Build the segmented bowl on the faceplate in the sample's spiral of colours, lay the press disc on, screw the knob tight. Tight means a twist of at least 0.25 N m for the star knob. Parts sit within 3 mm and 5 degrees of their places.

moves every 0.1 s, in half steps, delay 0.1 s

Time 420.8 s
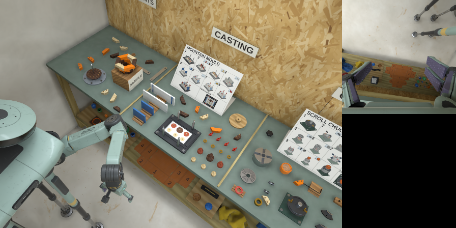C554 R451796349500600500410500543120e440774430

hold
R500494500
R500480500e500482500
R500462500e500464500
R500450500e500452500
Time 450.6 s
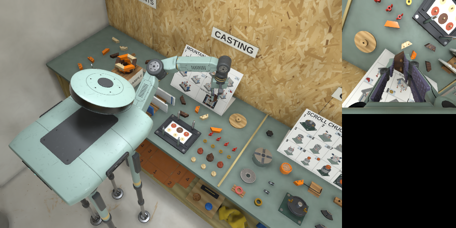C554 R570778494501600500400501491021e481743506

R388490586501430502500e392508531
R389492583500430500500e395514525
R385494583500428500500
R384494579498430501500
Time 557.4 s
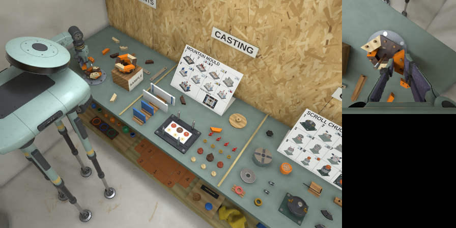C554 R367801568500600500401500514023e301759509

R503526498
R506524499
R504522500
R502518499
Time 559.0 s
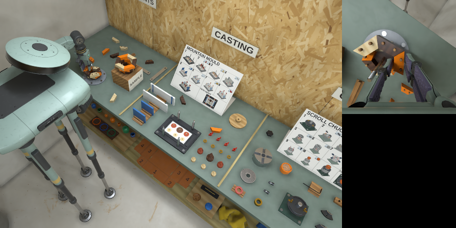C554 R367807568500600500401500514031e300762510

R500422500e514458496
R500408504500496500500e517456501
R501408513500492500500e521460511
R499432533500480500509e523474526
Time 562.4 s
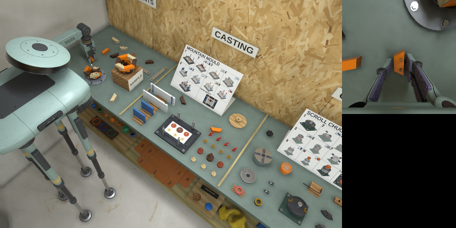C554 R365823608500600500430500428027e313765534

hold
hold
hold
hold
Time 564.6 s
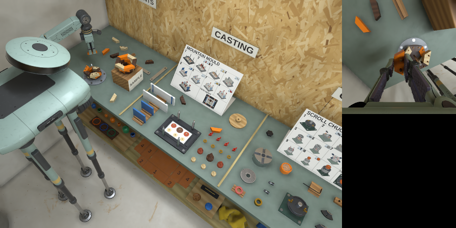C554 R380783583500600501548500412023e314751528

R527488453498430501500e501496497
R529494452500430500500e498496497
R529504452500428500500e496502498
R526516455499430498500e494508499
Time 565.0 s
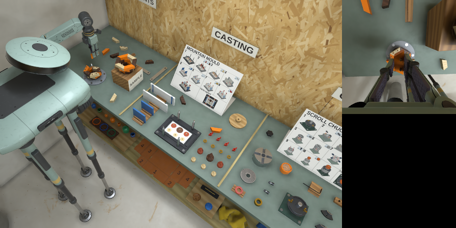C554 R385781573500600501584501446022e314751527

R522536460499438498500e494506494
R518550468500452500500
R512558478500470500500
R506554491499486498500
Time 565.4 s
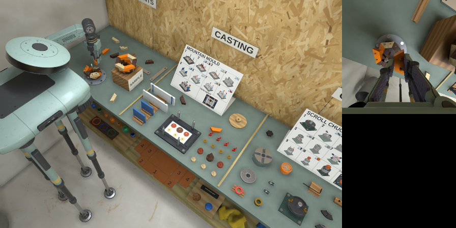C554 R390789566499600501599501483022e312752525

R502548499
R500540500
R500532500
R500520500
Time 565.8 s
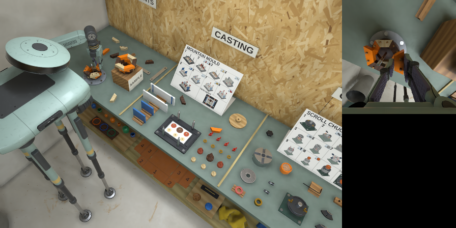C554 R390799565500600500599500486022e311755525

R500510500
R500504500
hold
hold
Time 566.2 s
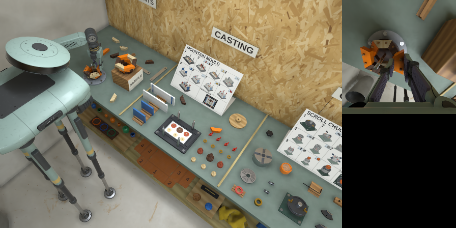C554 R390801565500600500599500486022e310756525

R501508502
R499518503
R497524502
R494522501
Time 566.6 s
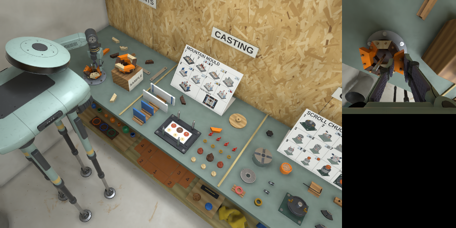C554 R390804565500600500599500486022e310757526

R496520500
R497516499
R500514500
R500512500
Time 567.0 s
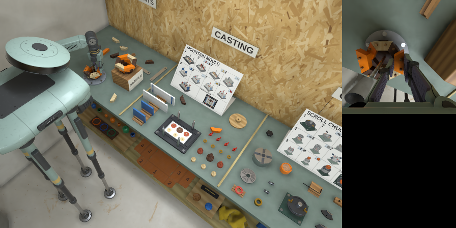C554 R389808566500600500599500486022e309759525

R500508500
hold
hold
R500502500500500500510
R500502500500500500509
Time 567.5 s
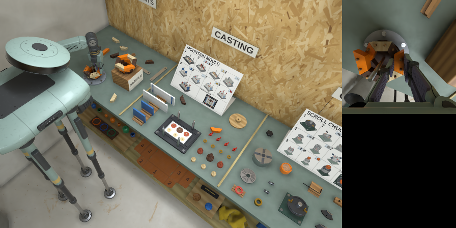C554 R389809566500600500599500486022e309759525

hold
hold
hold
hold
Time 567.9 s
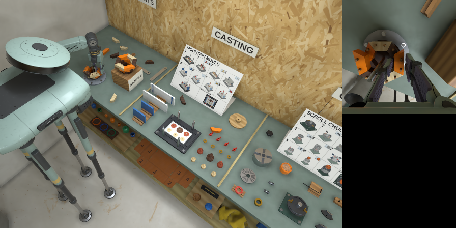C554 R389809565500600500599500486031e309759526

R500490500
R500472500
R500446500
R500418500
R505398504500502500500
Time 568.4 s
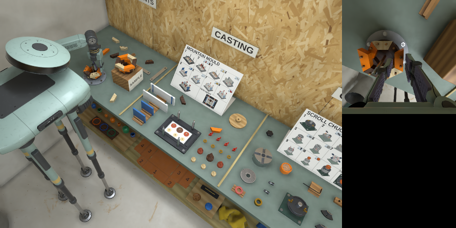C554 R389799566500600500599500486031e310755525

R518392510500508500500e534468524
R543404523500518500509e554486561
R574422539498532501500e580496591
R599446554499544503500e599482592
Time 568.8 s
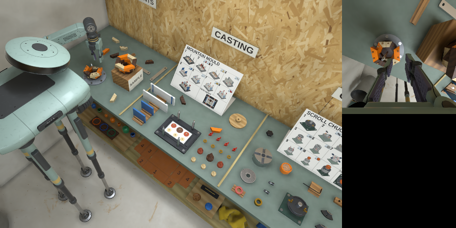C554 R395780569501600500598499478035e321751535

R615464560501550502500e613478583
R622480563502554499500e617484576
R622492563502554499500e619498570
R624502567502554499500
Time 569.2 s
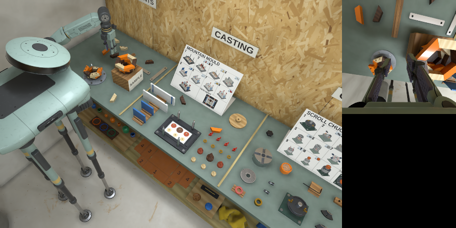C554 R418773581500600499584499446040e344748551

R623508565502554499500
R620514564502554499500
R620518564503554501500
R620528564503552501500
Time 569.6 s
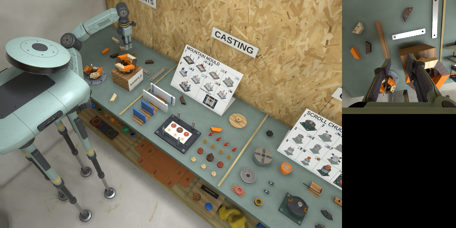C554 R445775595500600499554499416040e371750560

R620540564503552498500
R609560557503548498500
R593578551503542498500
R564596535502530499500
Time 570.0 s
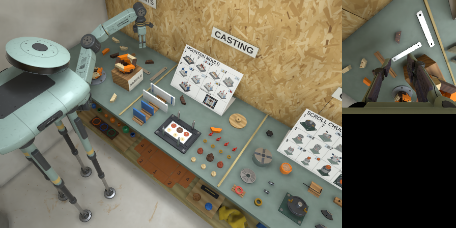C554 R464783606500600499527499404040e395756562

R537612522502516499500
R514606508504506500500
R504588502
R500564500
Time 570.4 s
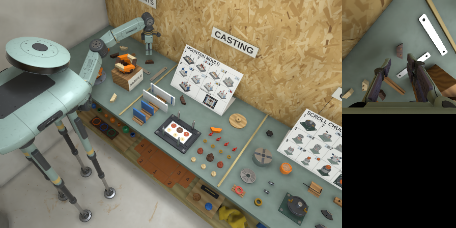C554 R471804610500600500517500401040e395766565

R500550500
R500538500
R500528500
R500516500
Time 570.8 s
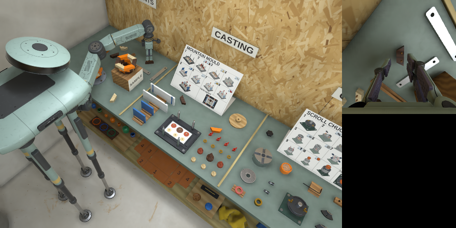C554 R471814610500600500517500401040e393770566

R500508500
hold
hold
hold
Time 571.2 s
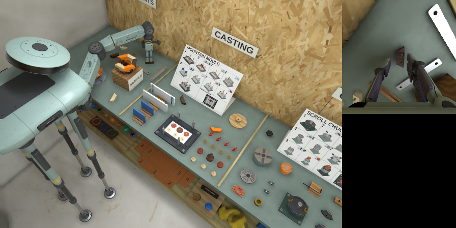C554 R471815609500600500517500401040e393770567

R502508499
R505518497
R505530497
R503532498500498500495
R501526497
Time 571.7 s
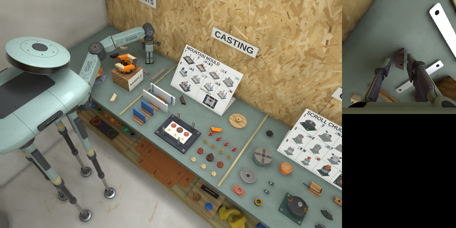C554 R472820609500600500517500401040e393773567

R499516498
R500508500
hold
hold
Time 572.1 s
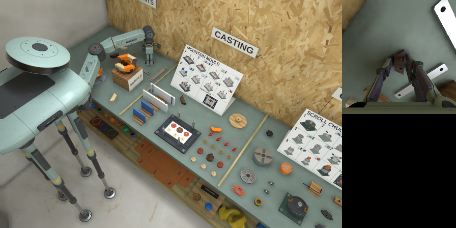C554 R472823609500600500518500402035e393774567

R500498500500500500478
R500500500
hold
hold
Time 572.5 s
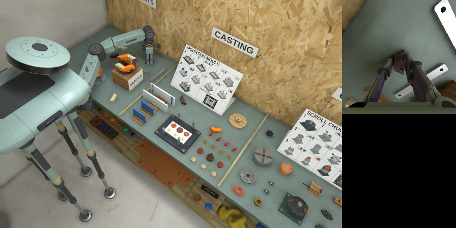C554 R472823609500600500518500402024e393774567

hold
hold
hold
hold
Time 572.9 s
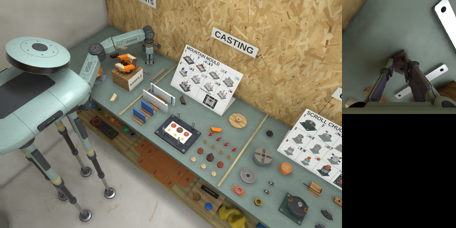C554 R472823609500600500518500402023e393774567

R500486500
R499468498
R493436500500496500500
R481412500500488500500
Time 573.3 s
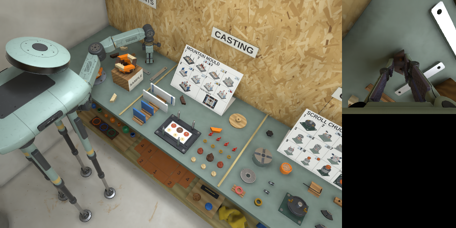C554 R471814609500600500519500402023e393771567

R453400496500468500500
R425404493498448501500
R404420489498434501500
R397438486498428501500
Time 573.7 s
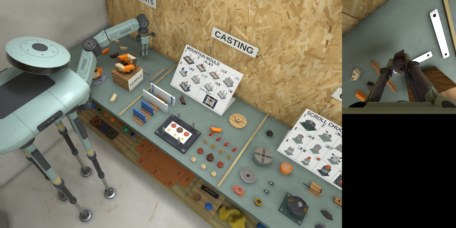C554 R455796607500600500554500416023e382760565

R398452483498426501500
R400460479498426501500e408480481
R402466474498426501500
R402470471498426501500
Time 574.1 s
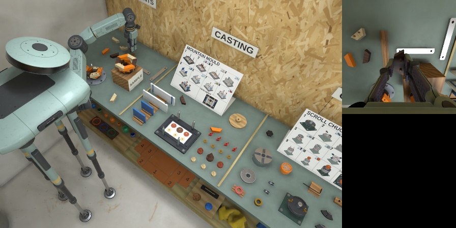C554 R438788603500600501585500448023e363755561

R402474467498426501500
R402476464500426500500
R406480462500428500500
R408482458497428499500
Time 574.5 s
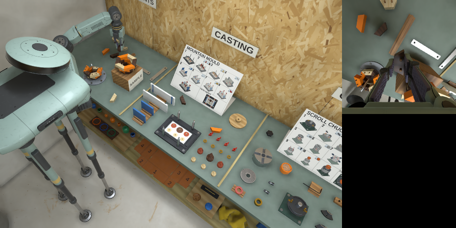C554 R416783595500600501600500504023e344750552

R408488454497426499500e419484442
R411494452498426501500e422508450
R411502447498426501500e422518450
R414512445498428501500e421522445
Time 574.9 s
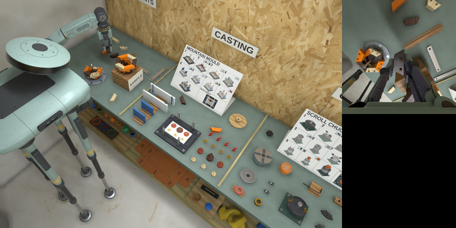C554 R400781586500600501588500547023e327750541

R421532448497434499500
R436552453497444499500
R457562468498462501500
R479560485498482501500
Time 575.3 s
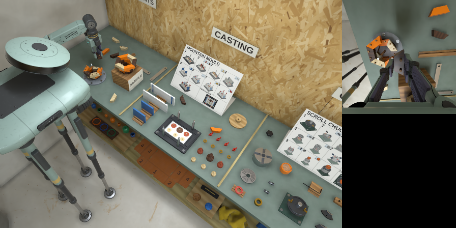C554 R386792577500600500562500578023e314754529

R494554494
R499544498500498500500
R500530500
R500522500
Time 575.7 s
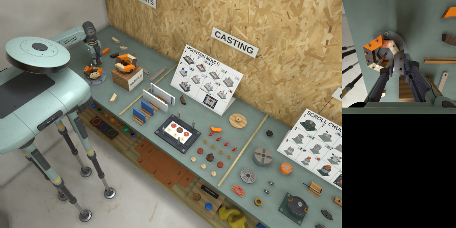C554 R386800576500600500561500579023e312758528

R500512500
hold
hold
R501510502
R501520502
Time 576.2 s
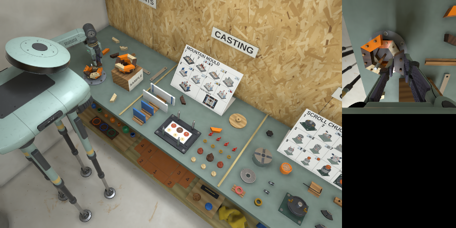C554 R386802576500600500561500579023e311759528

R499526498
R497524495
R495522496
R497520499
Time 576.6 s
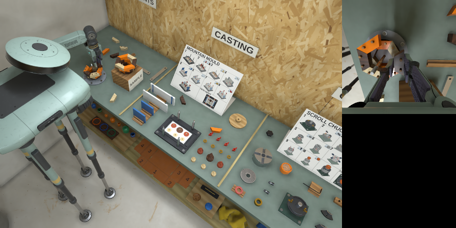C554 R385807576500600500561500579023e310761528

R500516500
R500512500
hold
R500502500
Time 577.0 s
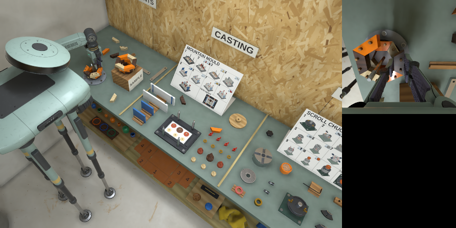C554 R385809576500600500561500579023e310762528

hold
hold
R500502500500502500510
R500502500500502500508
hold
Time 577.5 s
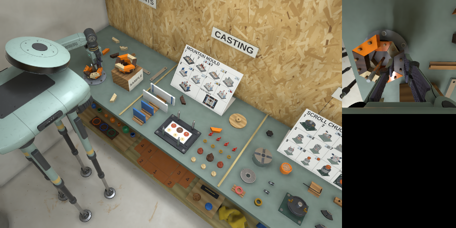C554 R385809576500600500562500579027e310762528

hold
R500490500
R500474500
R500448500e507484500
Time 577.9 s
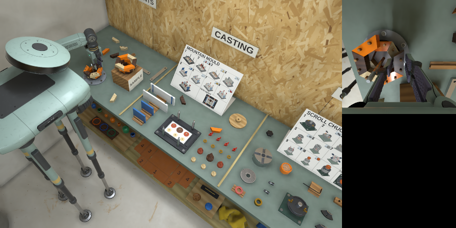C554 R385808576500600500562500579031e310761528

R500422500
R502412503500498500500
R506414513500496500500
R517434534500492500509
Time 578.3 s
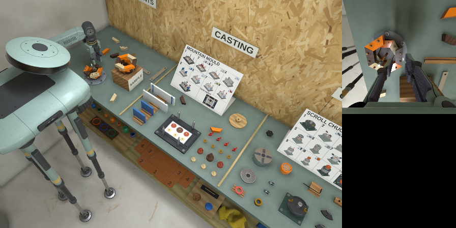C554 R385793576500600500561500579031e313754528

R534454566500486500500e553480552
R548478593498480501500e569492573
R557498611500474500500e581494577
R558514617500472500500e586494571
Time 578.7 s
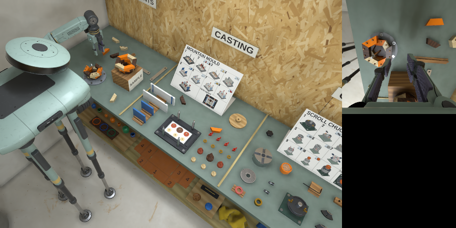C554 R393784591500600499552501585040e326751541

R558522617503472501500e590504569
R559528619503474501500
R560532616503474501500
R556538613503474501500
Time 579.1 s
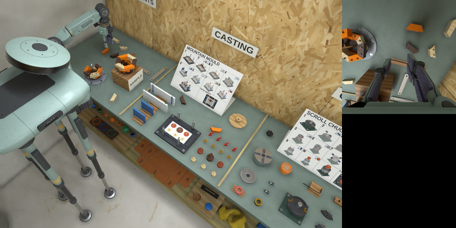C554 R404789614500600498535501594040e347753554

R555544612504474500500
R552556607504474500500
R546566594503478501500
R536570569503484501500
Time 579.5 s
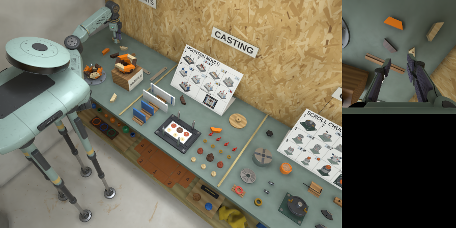C554 R415798636500600499517501598040e370759564

R521566541
R506554517503496501500
R500546507
R499538503
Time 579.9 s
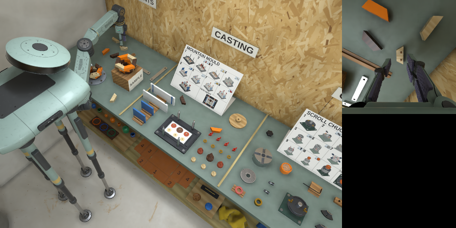C554 R419811643500600499511501599040e376766566

R500528500
R500518500
hold
R500502500
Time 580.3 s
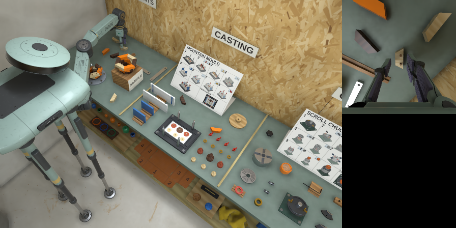C554 R419815644500600499511501599040e374767567

hold
hold
R501508502
R503520501
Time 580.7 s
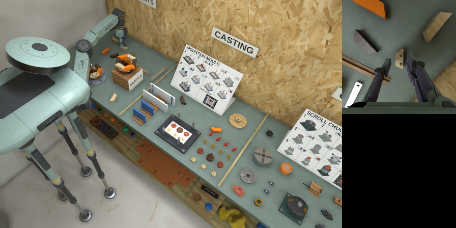C554 R419816644500600500511500599040e374768567

R503530501
R502532499500500500495
R500526500
R500518500
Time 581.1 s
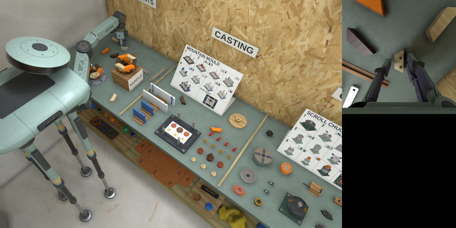C554 R420822643500600499511501599035e373770567

hold
hold
hold
R500500500500500500478
hold
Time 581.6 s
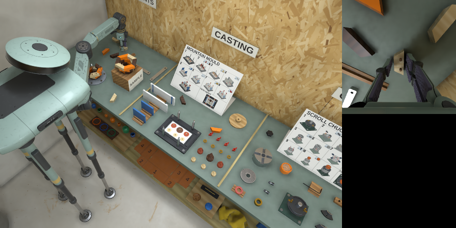C554 R420822644500600500511500599033e373771567

R500502500
hold
hold
hold
